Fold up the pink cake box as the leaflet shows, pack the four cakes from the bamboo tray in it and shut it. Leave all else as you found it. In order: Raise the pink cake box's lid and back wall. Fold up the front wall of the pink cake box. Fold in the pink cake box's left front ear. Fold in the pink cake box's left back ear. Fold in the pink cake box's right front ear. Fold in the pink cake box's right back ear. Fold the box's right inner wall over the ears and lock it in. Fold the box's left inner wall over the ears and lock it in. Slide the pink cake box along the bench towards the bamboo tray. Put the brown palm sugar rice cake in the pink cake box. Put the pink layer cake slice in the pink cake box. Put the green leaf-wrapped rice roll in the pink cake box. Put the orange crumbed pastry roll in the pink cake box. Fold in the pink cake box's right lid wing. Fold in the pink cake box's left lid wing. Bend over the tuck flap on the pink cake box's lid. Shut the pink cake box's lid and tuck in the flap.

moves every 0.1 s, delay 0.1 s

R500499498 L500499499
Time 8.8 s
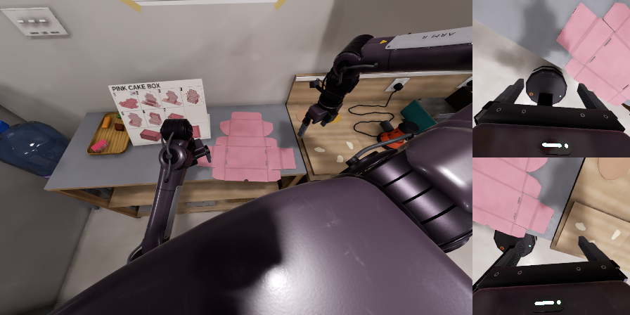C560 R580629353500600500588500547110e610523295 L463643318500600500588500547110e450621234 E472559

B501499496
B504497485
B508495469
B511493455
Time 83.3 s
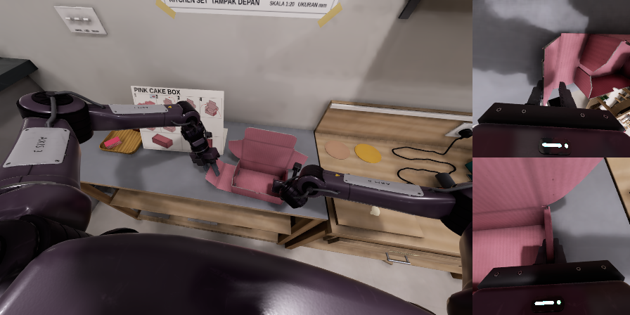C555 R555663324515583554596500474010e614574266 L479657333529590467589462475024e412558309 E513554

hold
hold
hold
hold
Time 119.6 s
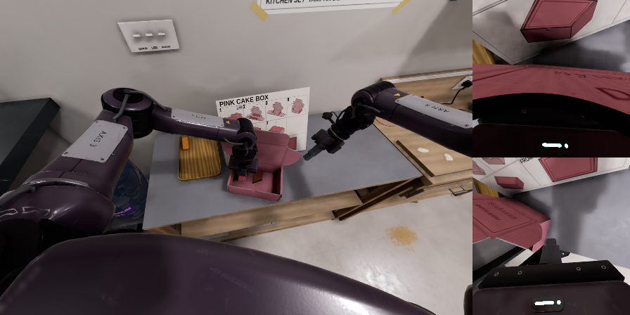C555 R572633338451587488584550520000e611548273 L511663337503598517598501481032e442562318 E513554

L500503499
hold
hold
hold
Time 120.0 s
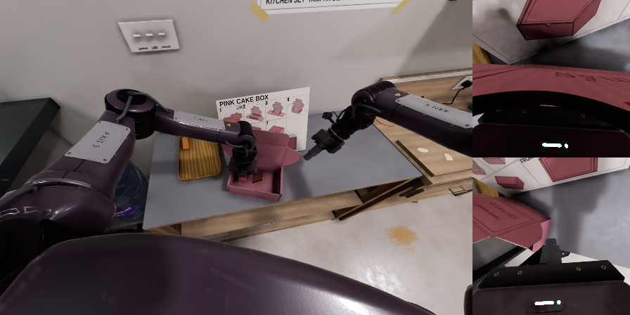C555 R572633338451587488584550520000e611548273 L511665337503598517598501480039e443562318 E513554

hold
L499499499
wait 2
L499479499
L498459499501500500500
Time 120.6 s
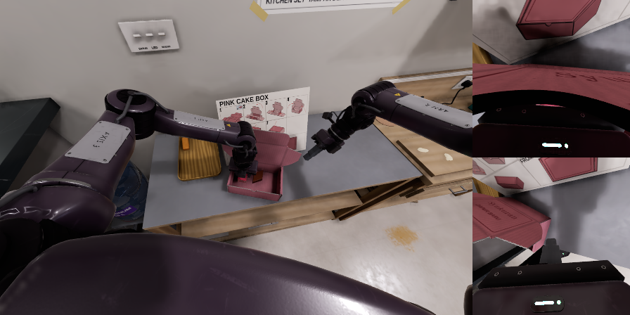C555 R572633338451587488584550520000e611548273 L511664337503598517598501480045e442561318 E513554

L493448498502501499500e485473500
R499499498e497501504 L484449496502504500500e477471498
L465465492499510501500e462478492
L449484490495516502500
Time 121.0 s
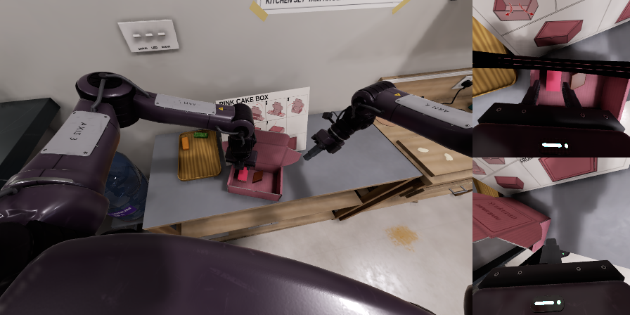C555 R572634338451586488584550520000e611548273 L508645336504598520597501478045e436552317 E513554

L442493495494519502500
L443495504494521503500
L455498523497525504500
L469499543501529503500e492494495
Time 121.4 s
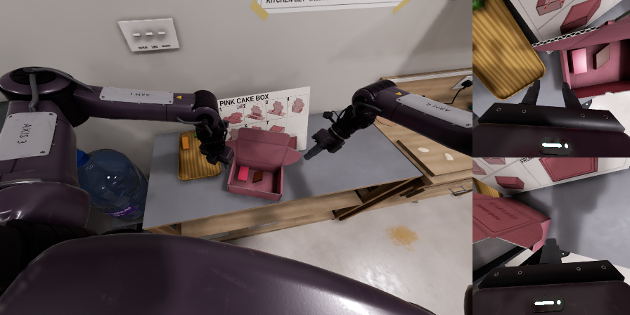C555 R573633338451587488584550520000e612548273 L483639336505599510585501447045e412547308 E513554

L477501553502529503500e504494502
L481504556502529503500e513495507
L481507555503528503500e519498510
L479508554503528503500
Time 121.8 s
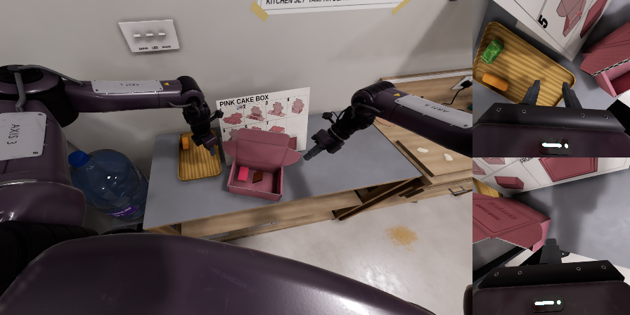C555 R572634338451587488584550520000e611548273 L472641360506599510554505416045e415545310 E513554

L478509553503528503500
L479510553503527503500
L481510551503527503500
L482510548503525503500e549515514
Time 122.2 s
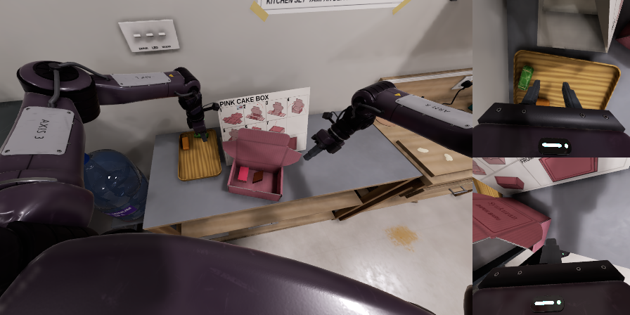C555 R572633338451587488584550520000e611548273 L463645384506599511514510402045e428548315 E513554

L489505532503517502500e538513509
L497499511e518507503
L499499499e507504501
Le506503501
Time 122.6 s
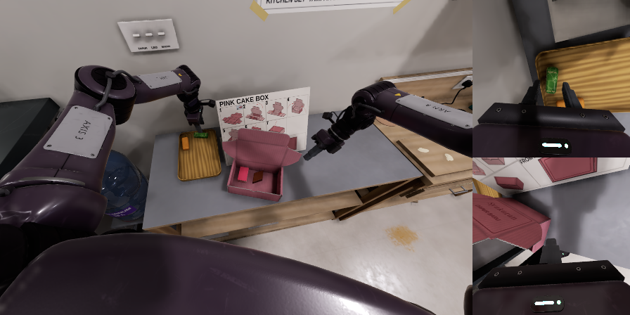C555 R572634338451587488584550520000e611549272 L458648395506599512494512401045e436551317 E513554

hold
hold
hold
hold
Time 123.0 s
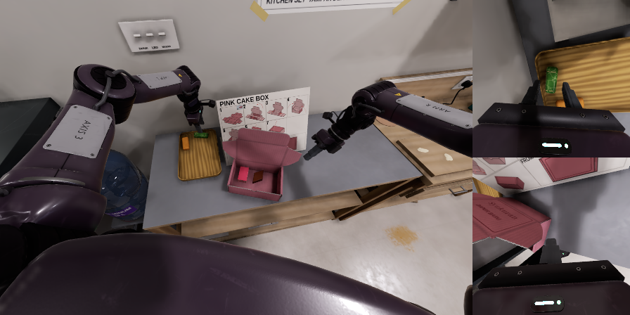C555 R572633338451587488584550520000e611548273 L459648396506599512494513401045e436550317 E513554

L500499497
L501498496
hold
hold
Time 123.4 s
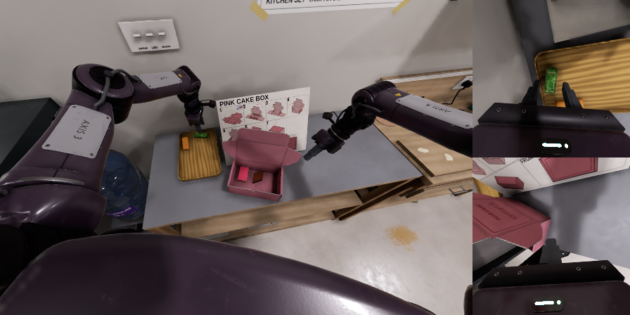C555 R572633338451587488584550520000e611548273 L459647395506599512494513401045e436550317 E513554

hold
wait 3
L501518500500500500497e516524504
L501537502499500500500e530543502
L501540501e535544500
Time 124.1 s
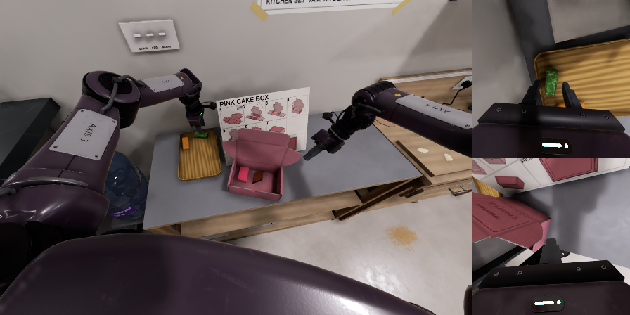C555 R572633338451587488584550520000e611548273 L459656396506599511494512401045e441559318 E513554

L501529501
L500514499
hold
L499498496
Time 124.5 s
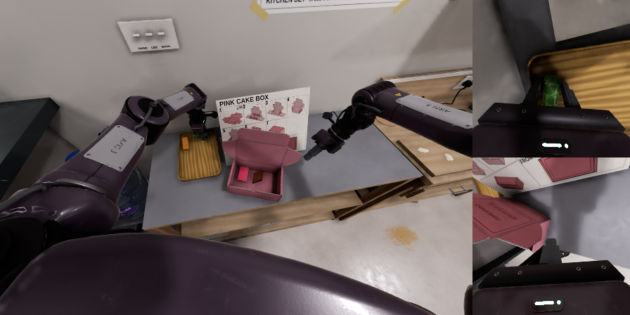C555 R572633338451587488584550520000e611548273 L460664397506599511494512401042e448567317 E513554

L499499496500499500497
hold
L500499497500500500497
hold
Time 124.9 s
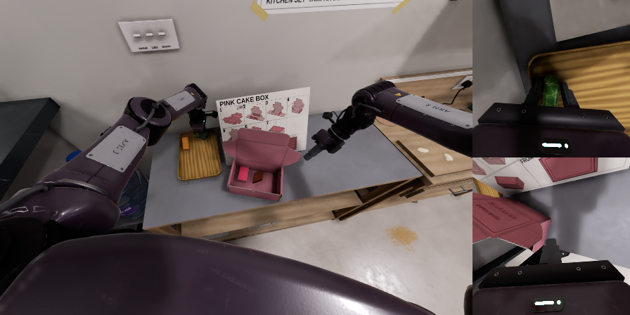C555 R572633338451587488584550520000e611548273 L460664398506599511495511401036e449568317 E513554

L499498496501500500497
hold
L499498496500500500497
hold
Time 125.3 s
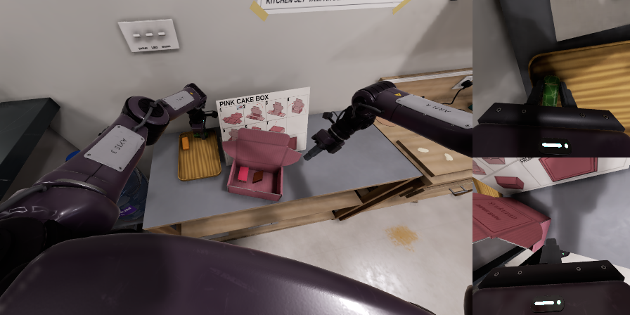C555 R572633338451587488584550520000e611548273 L460664398506599512495512401033e448567317 E513554

L500499496500500500497
hold
L499499495500500500497
hold
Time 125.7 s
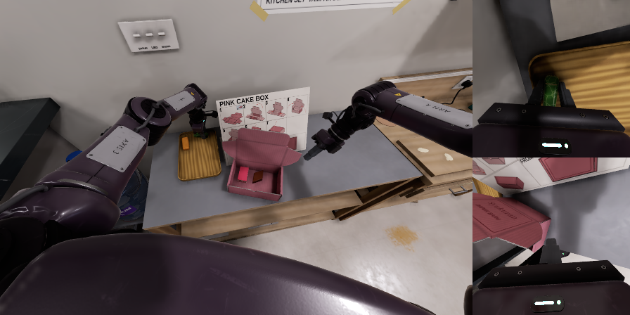C555 R572633338451587488584550520000e611548273 L460664398506599511494512401029e449567317 E513554

hold
L499499496500500500497
hold
L498488493
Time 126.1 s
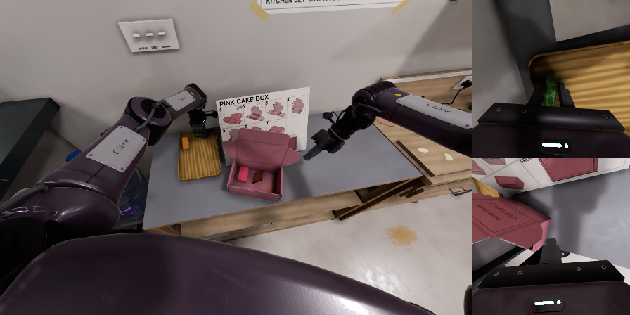C555 R572633338451587488584550520000e611548273 L460664398506599511494511401028e449567317 E513554

L498467489
L498455483500500500497
L501461469499501500500
L504471458498502500500
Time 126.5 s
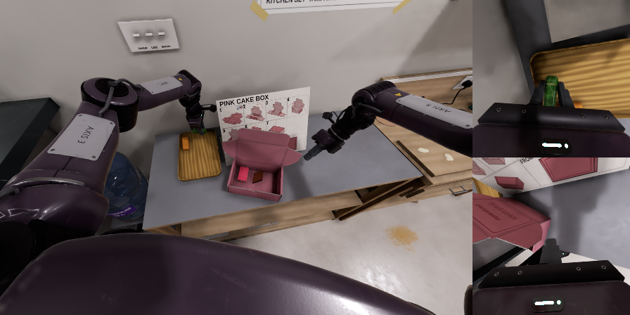C555 R572633338451587488584550520000e611548273 L460649390506599511494511401026e430553316 E513554

L507479451497503500500
L509486444497503500500
L511490440496503500500
L512492440496503500500e479494488
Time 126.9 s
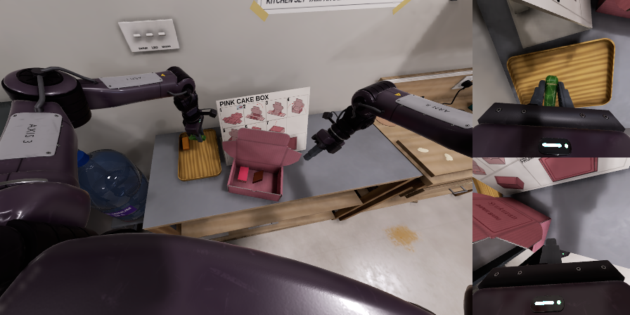C555 R572633338451587488584550520000e611548273 L463642370506600508490508401025e416548311 E513554

L516493441496503501500
L521496442496503501500
L528499446496503500500
L533501449496503500500
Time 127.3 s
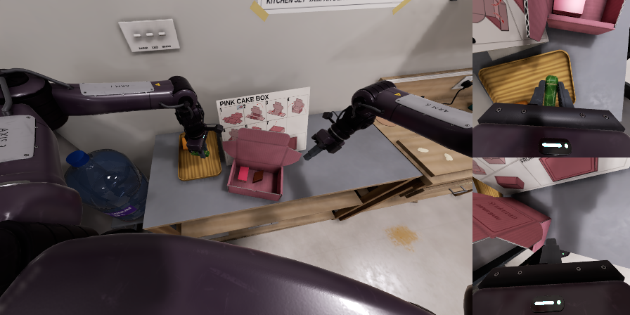C555 R572633338451587488584550520000e611548273 L473640343506600502485503401025e408547306 E513554

L540501456497503500500e522500513
L548500465498502500500e536500519
L553500475e544502521
L556500482e550502520
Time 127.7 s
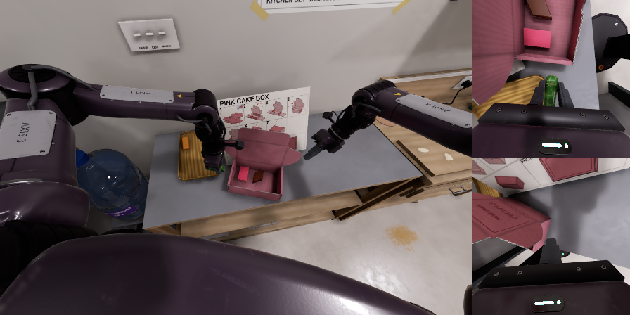C555 R572633338451587488584550520000e611549273 L490640328505600499482500402025e416547311 E513554

L558500485e555499516
L558501486e557500512
L555507487e557507507
L553513488
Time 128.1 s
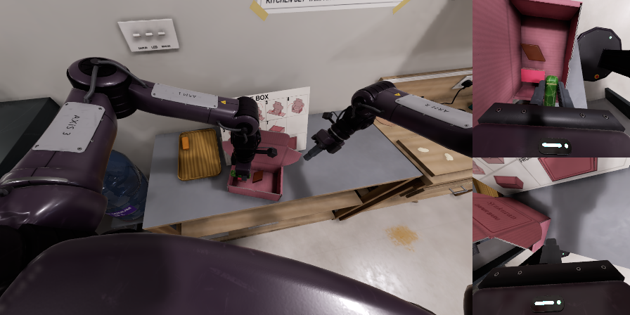C555 R572633338451587488584550520000e611548273 L518642321505600499482500402025e445548318 E513554

L533512491
L512503497
hold
hold
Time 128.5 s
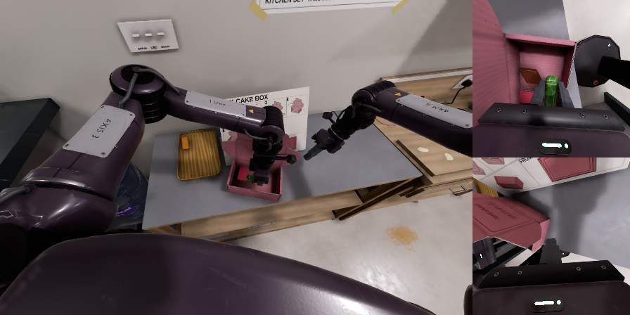C555 R572633338451586488584550520000e610548273 L527645319505600499482500402025e454550318 E513554

hold
hold
L499500500
hold
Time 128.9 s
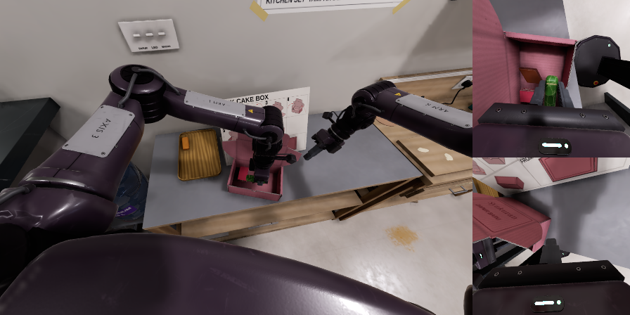C555 R572633338451587488584550520000e611548273 L527645319505600499482500402025e454550318 E513554

L498499500
L498499500
hold
hold
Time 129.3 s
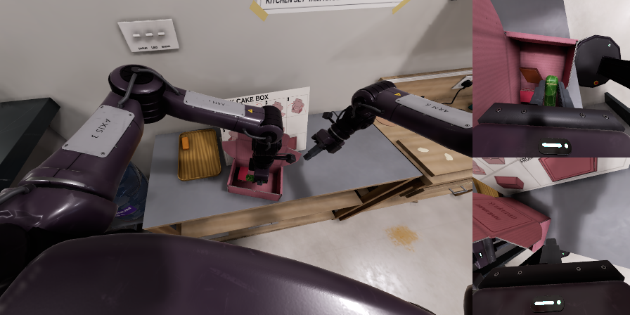C555 R572633338451587488584550520000e611548273 L527645320505600499482500402025e454550318 E513554

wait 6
L498499499
hold
hold
L499499499
L499502499
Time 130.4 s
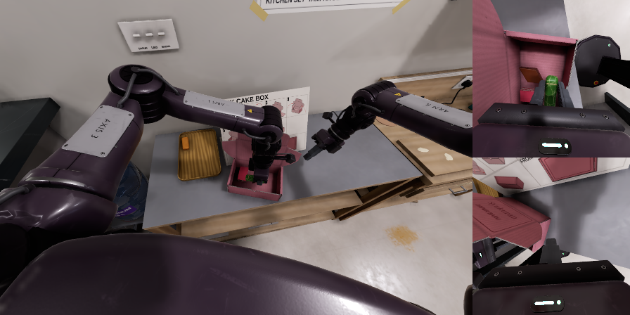C555 R572633338451586488584550520000e611548273 L527645320505600499482500402025e454550318 E513554

L499515498500499500500
L498529498500498500500
L498534498
L499532499500499500500
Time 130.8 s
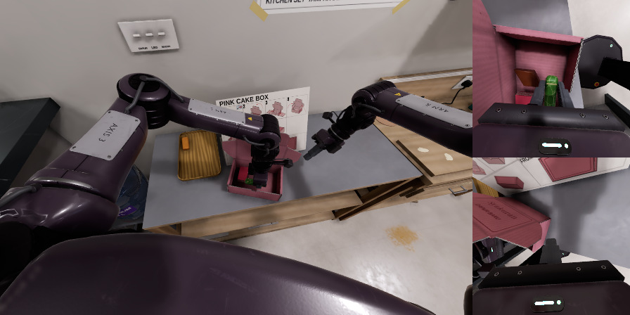C555 R572633338451587488584550520000e611548273 L527654320505600499484500401025e455554318 E513554

L499524499
L499515499500500500512e507506499
L498507499
hold
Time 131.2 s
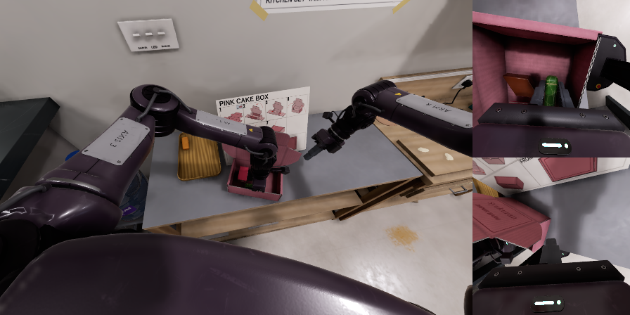C555 R572633338451587488584550520000e611548273 L527663319505600498484499401025e457560318 E513554

L499499499
hold
hold
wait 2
L499489499
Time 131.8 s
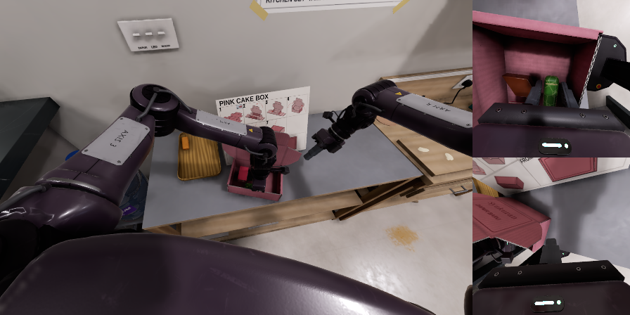C555 R572633338451586488584550520000e611548273 L527663319505600499484499401037e457560318 E513554

L499477500
L498461501
L495450502500499500507
L480456505500491499500
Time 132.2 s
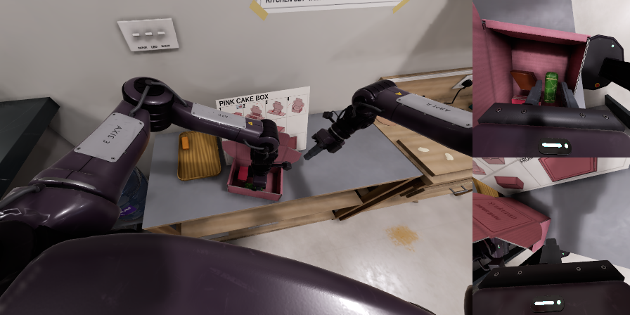C555 R572633338451586488584550520000e611548273 L527654320505600499484500401037e455555318 E513554

L463471508500481499500e462478499
L450485510500475499500e452482496
L444494510500474498500e447492491
L442499509500473498500
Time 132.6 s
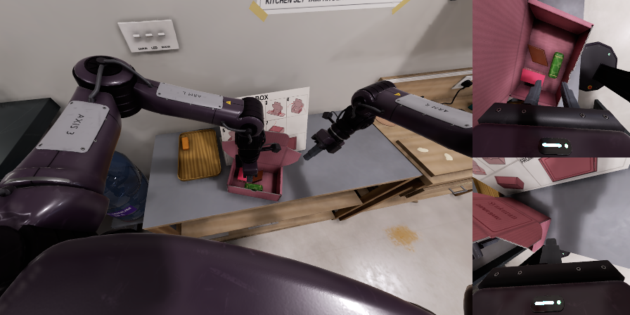C555 R572634338451586488584550520000e610549273 L513641323507600501509500400044e438546318 E513554

L443498510500472499500
L444498512500472499500
L446500516501472499500e455503477
L450502525501471499500e468502480
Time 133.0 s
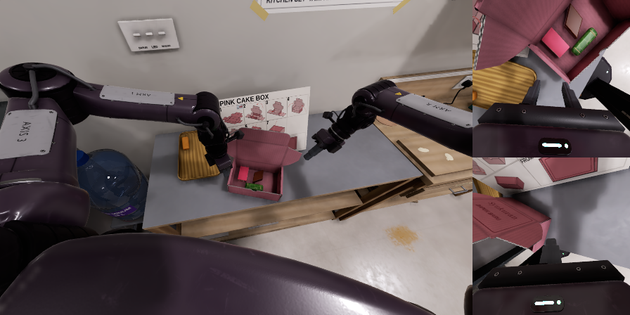C555 R572633338451587488584550520000e611548273 L485639329509600505554500416044e409547307 E513554

L455505535501470499500
L460506541502470500500
L462506544502470500500
L464506544502471500500
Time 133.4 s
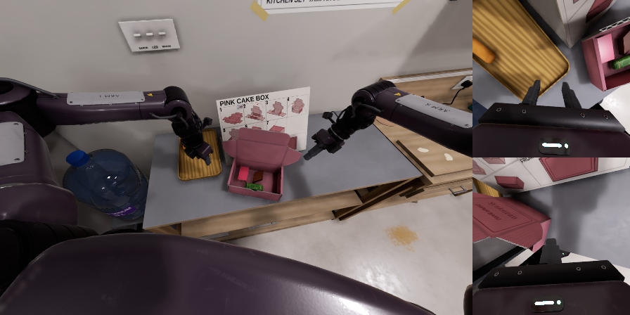C555 R572633338451587488584550520000e611548273 L465642346506599511586500449044e401549301 E513554

L464506544503471500500
L464506544503471500500
L463506544502471500500
L464506543502472500500
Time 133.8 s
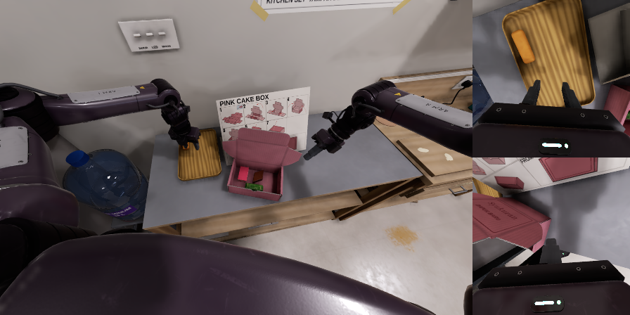C555 R572633338451587488584550520000e611548273 L449645366501599515600500492044e403552303 E513554

L467505540503474500500
L479503524502483500500
hold
hold
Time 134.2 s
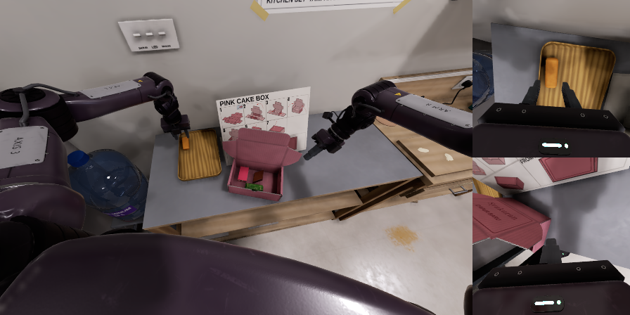C555 R572633338451587488584550520000e611548273 L437647379496599516597500524044e407554305 E513554

hold
hold
hold
L502500500
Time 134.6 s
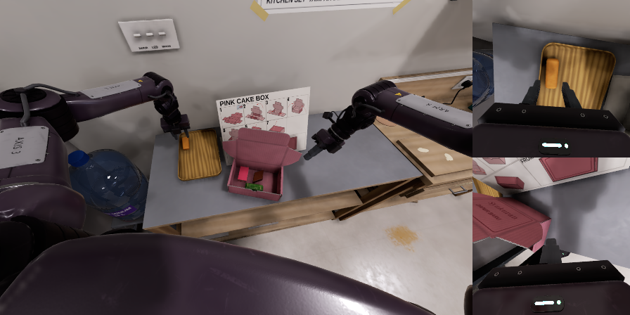C555 R572633338451587488584550520000e611548273 L437647380496599517597500524044e407554306 E513554

hold
L502499498
L501498498
hold
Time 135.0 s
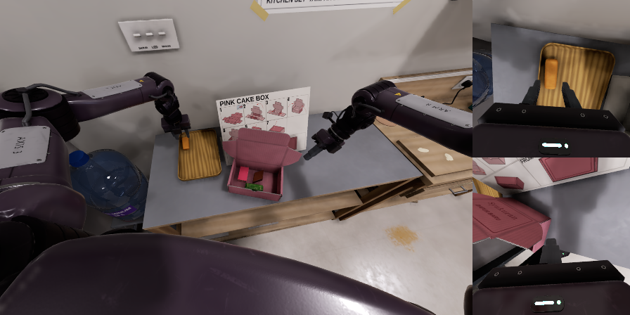C555 R572633338451587488584550520000e611548273 L438647380496599517597500524044e408554306 E513554

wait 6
L500499498
hold
hold
hold
L501519497500499500500e508508505
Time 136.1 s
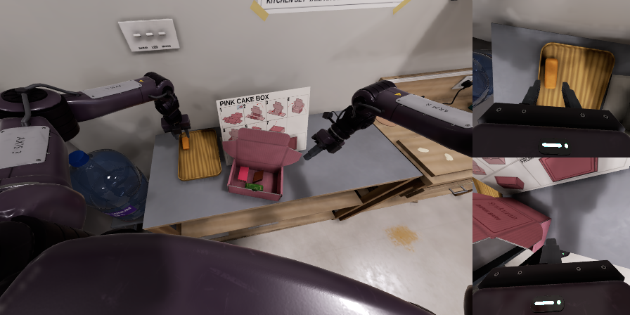C555 R572633338451587488584550520000e611548273 L438647380496599517597500524044e407554306 E513554

L502538497500498500500e513515507
L502539497500498500500
L501529498501499500497
L499515498
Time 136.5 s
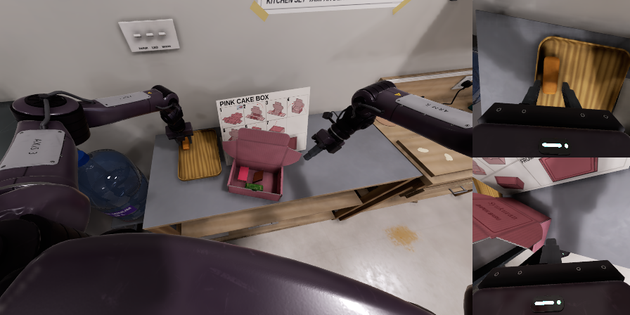C555 R572633338451587488584550520000e611548273 L438660379496599516597500526044e411559307 E513554

L498503498
hold
L499499498
L500499499500500500497
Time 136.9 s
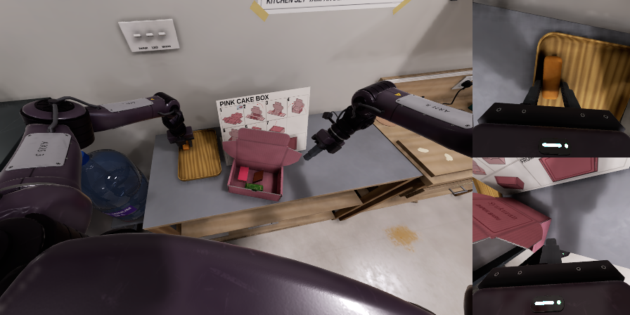C555 R572633338451587488584550520000e611548273 L438664379496598517597500526041e411561307 E513554

hold
L500499499500500500497
hold
L500499498500500500497
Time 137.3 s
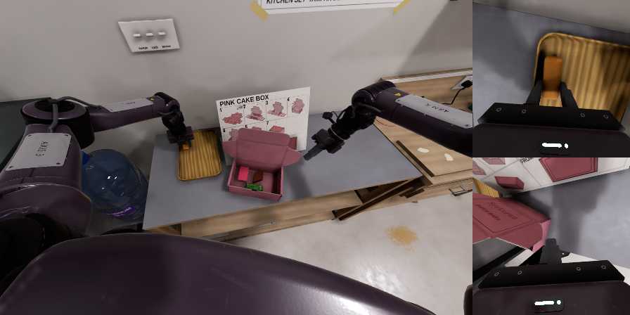C555 R572633338451587488584550520000e611548273 L438664379496598517597500526035e411561307 E513554

hold
L501499498500500500497
L501494498
L502473496500500500497
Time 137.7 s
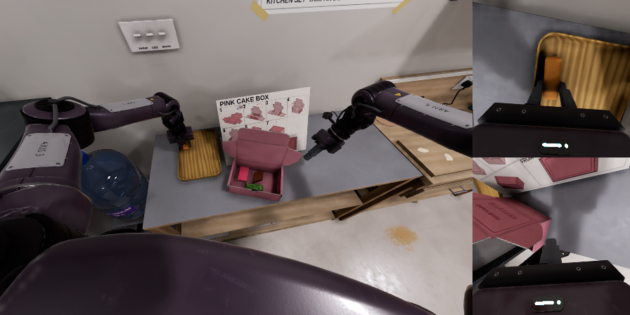C555 R572633338451587488584550520000e611548273 L438664379496598517597500526032e411561307 E513554

L506452492500501500500
L518454478500508500497e487479493
L530468464500516500500e486483491
L537481455500519500500
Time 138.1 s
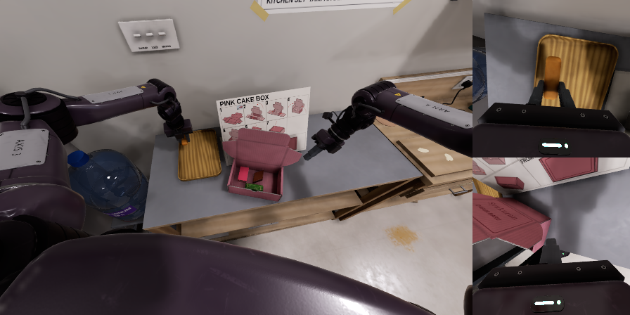C555 R572633338451587488584550520000e611548273 L442649374497598517598500521029e405554304 E513554

L540490452500519500497
L541493451499519500500
L541493452499519500500
L541493452500519500500e507496505
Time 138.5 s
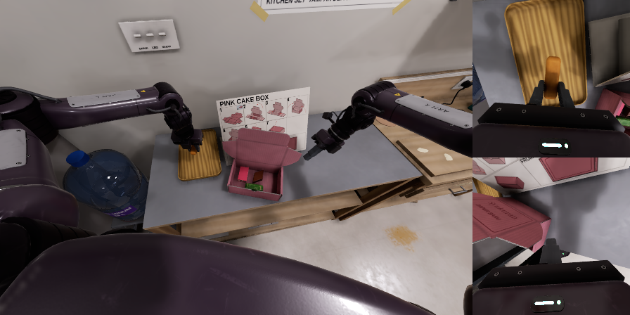C555 R572633338451587488584550520000e611549273 L459643355502598518600500492027e400552301 E513554

L542494453500519500500e513497511
L547495460499515500500e524499518
L552497468499510500500e537500525
L557498478500504500500e548501528
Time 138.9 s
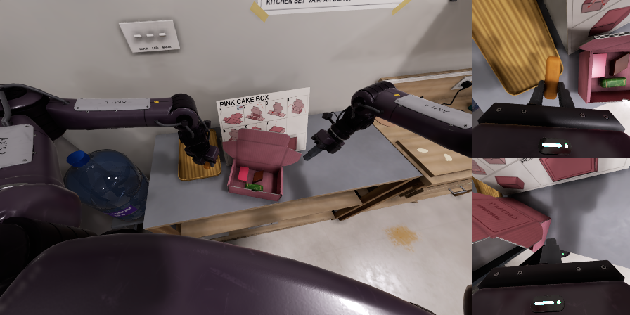C555 R572634338451587488584550520000e611549274 L478641335506598517594500466027e406552305 E513554

L560499485e557502527
L561499489500498499500e559503522
L560500489e561504517
L560499489500498499500e562502511
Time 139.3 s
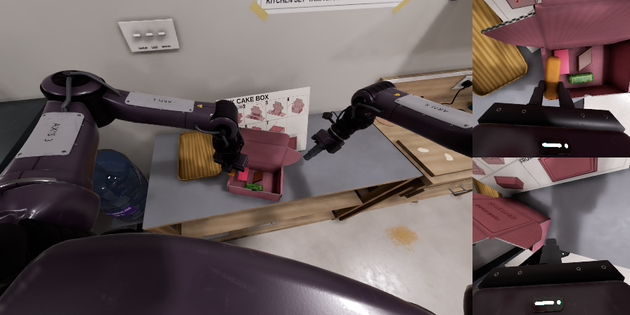C555 R572633338451587488584550520000e611548273 L504640328506598516593500463027e429551316 E513554

L559501490500498500500
L558508492500498500500
L553514494500498499500
L531510497
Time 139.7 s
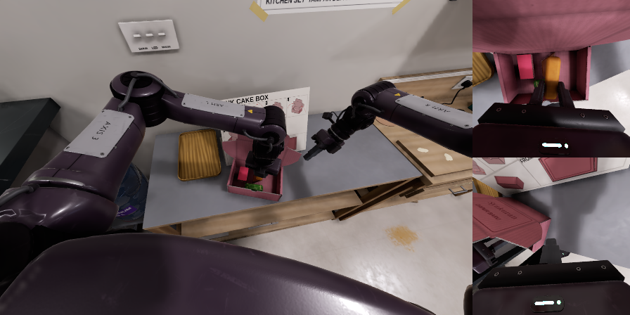C555 R572633338451587488584550520000e611549273 L530643324505599516594500466027e456554318 E513554

L509503499
hold
hold
hold
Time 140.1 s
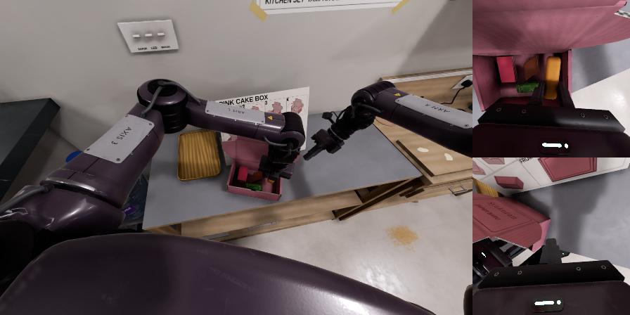C555 R572633338451587488584550520000e610549273 L539645323506599516595500467027e464556317 E513554

hold
L499500500
L498500501
hold
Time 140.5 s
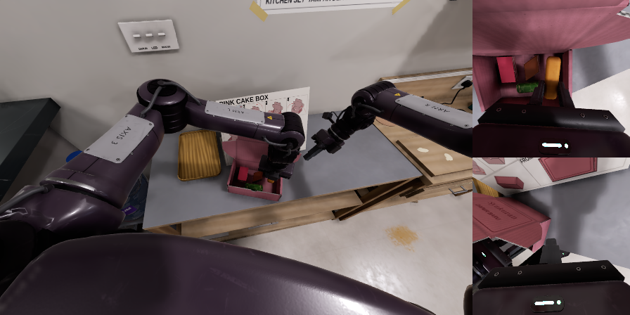C555 R572633338451586488584550520000e610549273 L539645323506599516594500467027e464557317 E513554

hold
hold
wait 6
L498498498
hold
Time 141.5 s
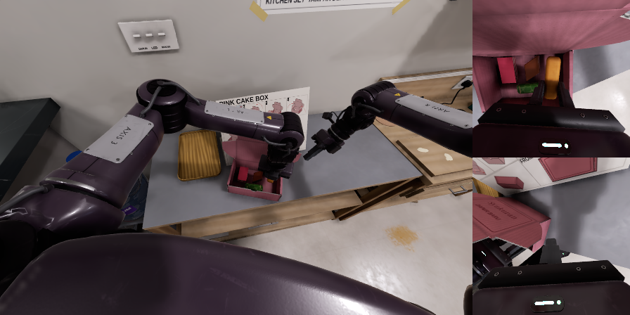C555 R572633338451586488584550520000e611549273 L538646324506599516594500467027e464556317 E513554

hold
hold
L499516501500494500500
L499532502501489501500
